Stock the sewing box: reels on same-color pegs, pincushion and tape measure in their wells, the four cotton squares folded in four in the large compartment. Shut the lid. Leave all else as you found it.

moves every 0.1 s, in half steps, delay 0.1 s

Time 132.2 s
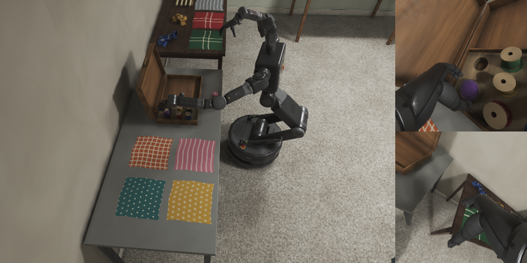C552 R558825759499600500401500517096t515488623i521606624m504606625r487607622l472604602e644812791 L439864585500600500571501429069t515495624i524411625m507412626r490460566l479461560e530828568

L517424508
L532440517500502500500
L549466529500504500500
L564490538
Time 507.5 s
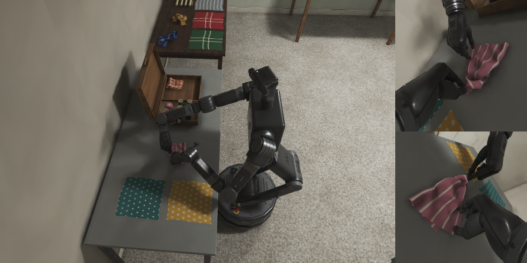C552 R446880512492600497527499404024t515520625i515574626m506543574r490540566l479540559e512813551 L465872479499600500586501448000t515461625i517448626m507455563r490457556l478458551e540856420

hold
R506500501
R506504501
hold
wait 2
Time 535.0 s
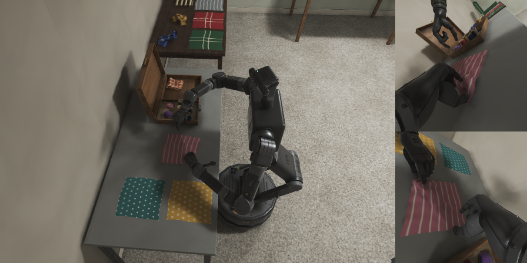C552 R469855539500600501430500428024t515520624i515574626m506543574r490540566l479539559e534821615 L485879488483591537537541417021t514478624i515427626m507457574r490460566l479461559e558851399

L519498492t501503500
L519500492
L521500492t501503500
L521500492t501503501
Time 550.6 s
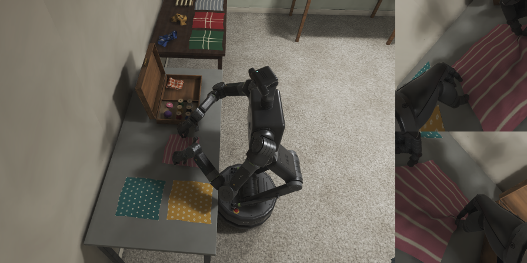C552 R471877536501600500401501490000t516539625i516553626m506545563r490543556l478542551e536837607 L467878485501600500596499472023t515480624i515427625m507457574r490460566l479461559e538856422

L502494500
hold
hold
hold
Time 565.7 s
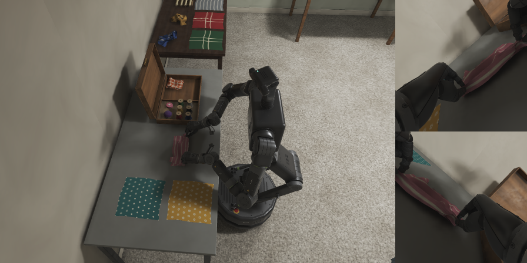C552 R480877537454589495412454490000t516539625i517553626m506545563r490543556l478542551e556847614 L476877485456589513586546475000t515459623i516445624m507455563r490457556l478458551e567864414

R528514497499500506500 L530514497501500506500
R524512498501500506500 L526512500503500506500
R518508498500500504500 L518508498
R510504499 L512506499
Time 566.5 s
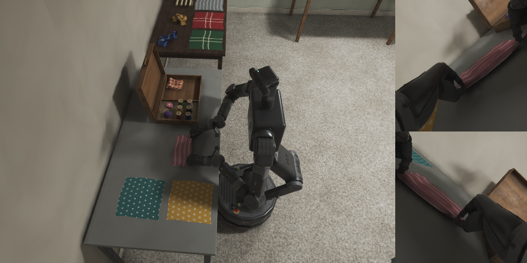C552 R485879536450587495414450491000t516539625i517553626m506545563r490543556l478542551e561849614 L482880485453587513584549476000t515459623i516445624m507455563r490457556l478458551e576865413

L500498500500500502500
hold
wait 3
L498500500
R498500500 L496502500
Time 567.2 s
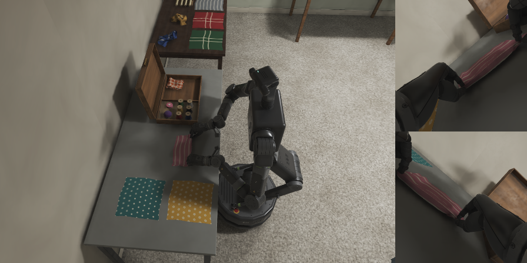C552 R485879536450587495414450491000t516539625i517553626m506545563r490543556l478542551e561849614 L482880485452587514583550476000t515459623i516445624m507455563r490457556l478458551e576865414

R496500500
hold
hold
hold
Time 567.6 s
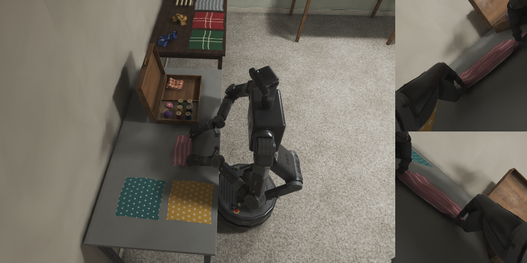C552 R485879536450587495414450491000t516539625i517553626m506545563r490543556l478542551e561849614 L481880485452587514583550476000t515459623i516445624m507455563r490457556l478458551e576865414

Rt502528488i505471486r500500501l500500501 Lt503479490i505522489m500500501
R500500500t501515493i503484493m500499504r500499502 Lt501489496i502512495m499499503r500501502l501502502
Rt500500498i500502498m500499506r500498506l501498504 Lt500503500i500499500m500503506r500501505l501502506
Rt499493500i498510500m500498508r500498508l501498507 Lt500510501i499493501m500501509r500502505l501502507
Rt498492500i497511499m500499508r500499507 Lt500511501i499492501l500501505
Ri498508500m500500505r500499505 Lt500508501m499499505r500500502l500501503
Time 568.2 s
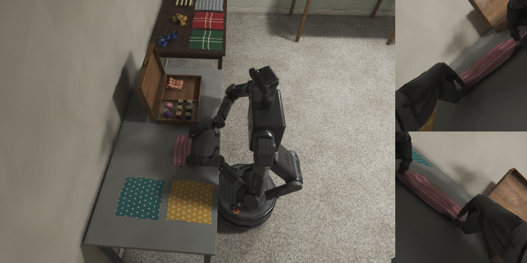C552 R485880536450587495414450491003t516534624i516560625m506543572r490540564l479539557e561849614 L481880485452587514583550476002t515466623i516439625m507457572r490459562l479461558e576865414

Rt499497500i499502500r500500502l500500502 Lt500504501r500500502l500500502
Lt500504501
Lr500500502
Rt500501500 Lt500504502
Lt500505502r500500502
Lr500501501
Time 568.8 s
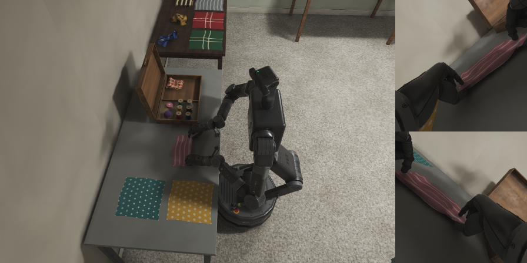C552 R485880536450587495414450491007t515531624i515563625m506543574r490540566l478539559e561849614 L481880485452587514583550476005t515467624i516437625m506456574r490460566l479461560e576865414

Lt499506501
Lr500501501
L500502500500500498500
R502498500500500496500 L502502500497500494500t499507501
R504498500501500492500 L504502500497500492500
R506500499501500488500 L506502499497500488500
R508500497501500486500 L508502499496500484500t500507502
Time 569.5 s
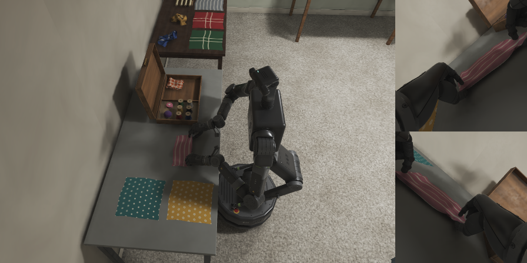C552 R486880536453588495412453490007t515531624i515563625m506543574r490540566l478539559e560849614 L482880485455589512585546476005t515467624i516437625m506456574r491460566l479461560e574865413

R510500497502502482500 L510500499494500482500t500508502e473492493
R510500499502500482500 L512500499494500482500
R510500499502500482500 L512502499496500482500
R510500499502500482500 L512502501496500480500t500507501
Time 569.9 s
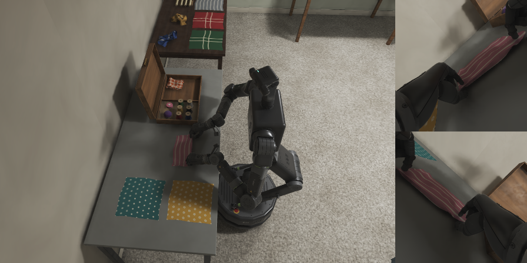C552 R488880536464593496407464490007t515532624i515563625m506543574r490540566l478539559e557847614 L484880484466594509590535474007t515469625i516437625m506456574r491460566l479461560e569864413

R512498497502500480500 L512502501494500480500
R512498499502500480500 L514502501494500480500
R514498499502500482500 L516502500494502482500
R514500499502500484500 L516500500496502482500
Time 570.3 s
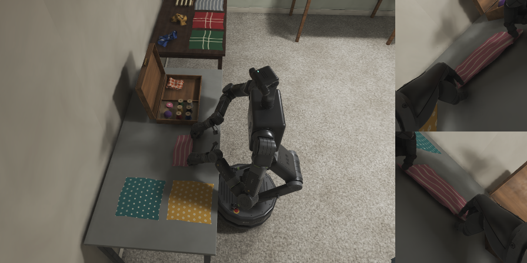C552 R491880536477597498403477490007t515532624i515563625m506543574r490540566l478539559e554847613 L487880484479597506594522473009t515471625i516437625m506456574r491460566l479461560e564863414

R514496499502500484500 L516498500496500482500t500504500
R512486499502498484500e480486500 L512488499496500484500t500503500
R508476499501496486500e476482502 L508476495497502488500t500499500
R502468500501494490500 L501466492497504492500t500495499
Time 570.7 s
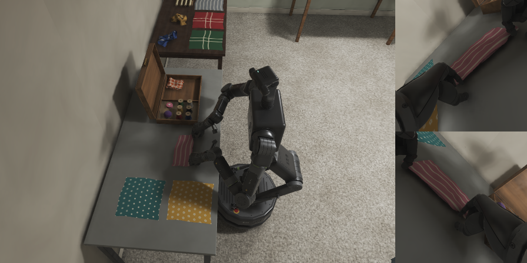C552 R494878535490599499401489489007t515532624i515563625m506543574r490540566l478539559e551844613 L491879484490599503595510472012t515474625i516437625m506456574r491460566l479461560e560863415

R500464500501494494500 L499462492497504492500
R500464500502494496500 L499464492t500496499
R500470500500494496500 L499470494498502496500t500498500
R500478500500496496500 L499478494
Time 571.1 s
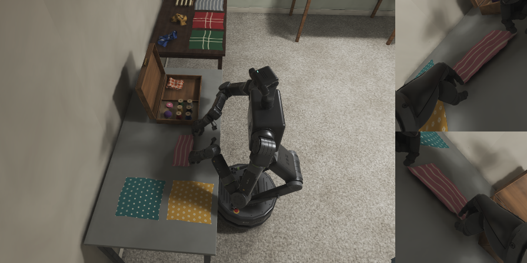C552 R494871535494600499401493484007t515532624i515563625m506543574r490540566l478539559e547841613 L491872482494600502595506470007t515469624i516437625m506456574r491460566l479461560e555861415

R500486500 L500486498500502498500
L500492498
hold
L500498500
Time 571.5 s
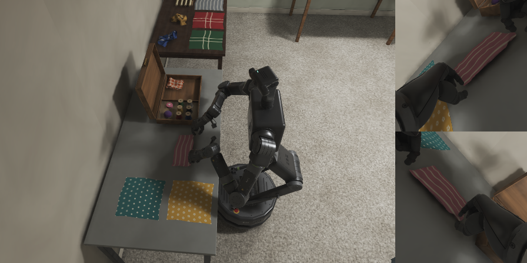C552 R494870535495600499402494484007t515532624i515563625m506543574r490540566l478539559e546841613 L491870481495600502595505469007t515469624i516437625m506456574r491460566l479461560e553860415

R500498500
R500498500500498500500
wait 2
R498498498500498500500t500494500i499505500 L500498498500502500500t500506500i500495500
R496498496500494500500t500489500i499510500 L497494494t500511500i500490500
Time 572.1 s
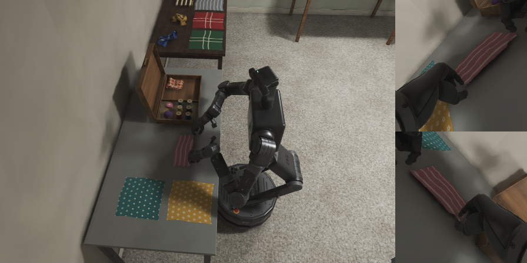C552 R494870535495600499402494483007t515531624i515563625m506543574r490540566l478539559e546840613 L491870482495600502595505469007t515469624i516437625m506456574r491460566l479461560e553860415

R491496491500486500500i500509500 L493490489500506500500
R487494487502482500500 L489486485500510498500
R482492484502476500500 L486482481500512498500i499498500
R482492482500472500500 L484478477500512500500
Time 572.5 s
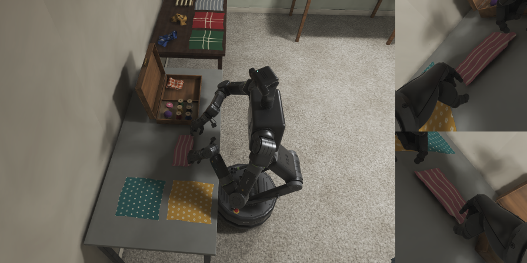C552 R492869533495600499404495473022t515521624i515572625m506543574r490540566l478539559e544838613 L489868479496600502593504464022t515479624i516428625m506456574r491460566l479461560e552858411

R480492482500470498500 L486478477498514500500
R482492482500470498500 L486478477498514498500
R482492480500470500500 L486478477500514498500
R482492480500470500500 L484478475500514498500
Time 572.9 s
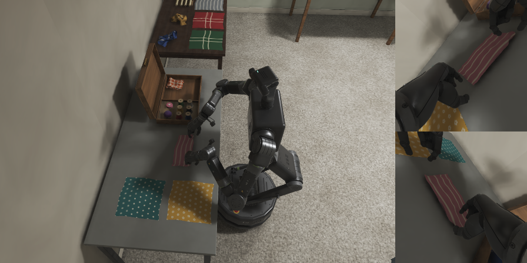C552 R488868529496600499412496453023t515521624i515572625m506543574r490540566l478539559e541835613 L486864474497600501589503455023t515480624i515427625m506456574r491460566l479461560e549853407

R480490482502472500500 L484478477500514500500
R480492482502472500500e477478492 L484478477500512500500
R480492480500470498500 L486478477500512498500
R482492482500470498500 L486476477500514498500
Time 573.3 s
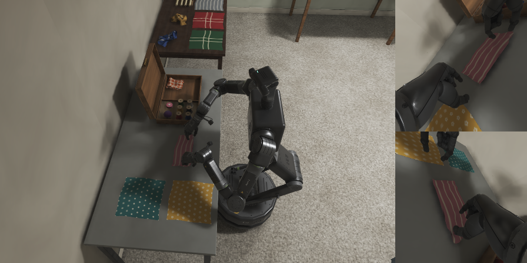C552 R484866525497600499424497436023t515521624i515572625m506543574r490540566l478539559e537831611 L482860470498600501585503447023t515480624i515427625m506456574r491460566l479461560e547849403

R482490482500470500500 L486478479500514500500
R482490482500472500500 L486478477498514500500
R480492482500472500500 L486478477498514498500
R482492482500470498500 L486478477500514498500
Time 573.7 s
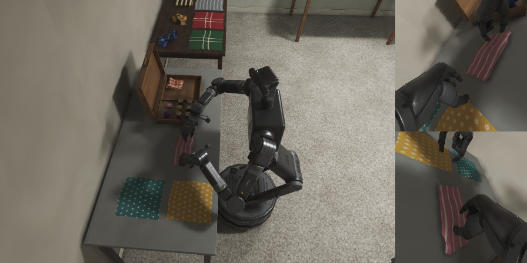C552 R480865521498600499439498421023t515521624i515572625m506543574r490540566l478539559e532829608 L479855465499600500579501438023t515480624i515427625m506456574r491460566l479461560e545845400

R482492482502470500500 L486478477500514500500
R482490482502470500500 L486478479500514500500
R482490482500470500500 L486476479500514500500
R482490482500472498500 L486478479500512498500
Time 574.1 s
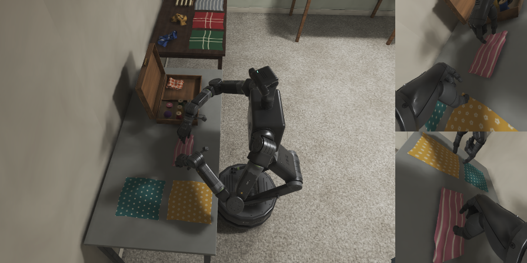C552 R476864517499600500457499410023t515521624i515572625m506543574r490540566l478539559e527826603 L476851460499600501572501431023t515480624i515427625m506456574r491460566l479461560e543841398

R484492483500476500500 L488480481498512498500
R487492487500478500500 L491482485498510500500
R491496493500484500500 L495486490500508500500
R496496496500492500500 L497492494500504500500
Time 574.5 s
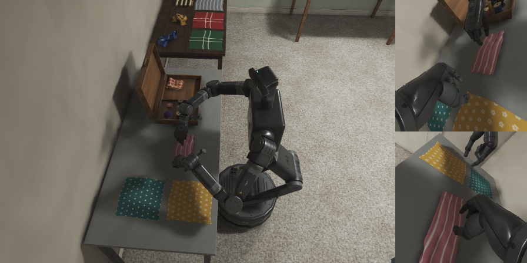C552 R472863514500600500474500403023t515521624i515572625m506543574r490540566l478539559e523825598 L473848456500600500566500425023t515480624i515427625m506456574r491460566l479461560e540838397

R500496498500496500500
L502496502
R502498502
hold
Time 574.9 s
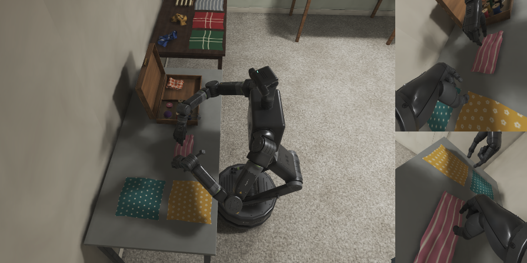C552 R471862513500600500476500403023t515521624i515572625m506543574r490540566l478539559e523825597 L473847456500600500566500424023t515480624i515427625m506456574r491460566l479461560e540838397

hold
hold
hold
R504498504 L504496504
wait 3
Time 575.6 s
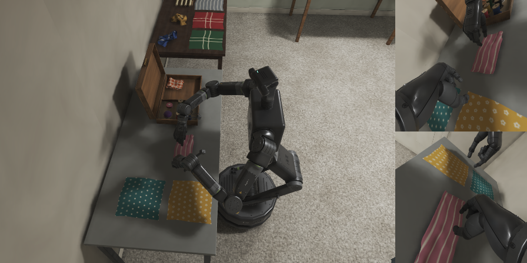C552 R472862514500600500476500403023t515521624i515572625m506543574r490540566l478539559e523825598 L473847456500600500566500425023t515480624i515427625m506456574r491460566l479461560e540838397

R502500502
R502504502500496500500
R502512502500492500500
R502518500500490500500
R504522498500488500500
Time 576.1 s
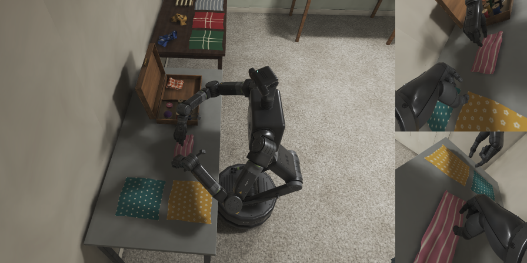C552 R472864514500600500479500402023t515521624i515572625m506543574r490540566l478539559e523826597 L473847456500600500566500425023t515480624i515427625m506456574r491460566l479461560e540838397

R504524498502486502500
R504528498502484502500
R502528500500484500500
R502532500500488500500
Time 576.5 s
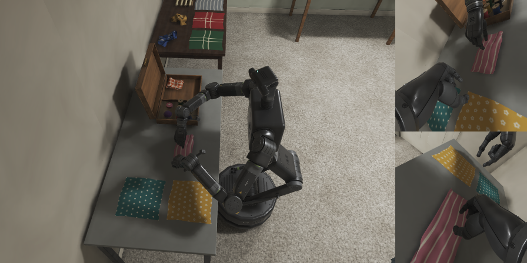C552 R472870513500600501489501401023t515521624i515572625m506543574r490540566l478539559e523828594 L473847456500600500566500425023t515480624i515427625m506456574r491460566l479461560e540838397

R502536500500492500500
R502536500
R502530502
R502520502
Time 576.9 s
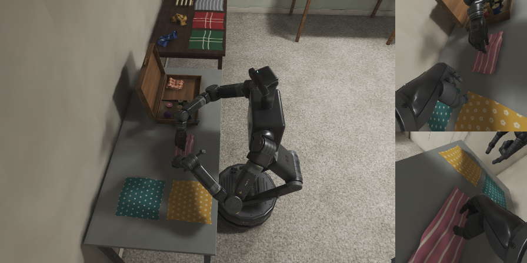C552 R472877513500600501494501400023t515521624i515572625m506543574r490540566l478539559e524831592 L473847456500600500566500425023t515480624i515427625m506456574r491460566l479461560e540838397

R502510502
R502504502
hold
hold
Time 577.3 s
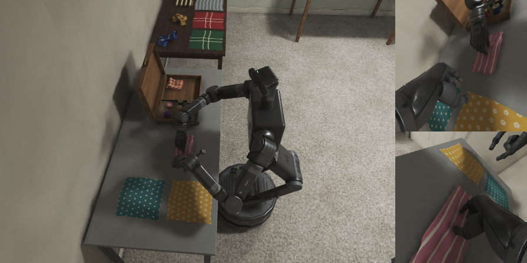C552 R472880513500600501494501400023t515521624i515572625m506543574r490540566l478539559e524832592 L473847456500600500566500425023t515480624i515427625m506456574r491460566l479461560e540838397

hold
R502500502
R502502502
R502504502
R500504502
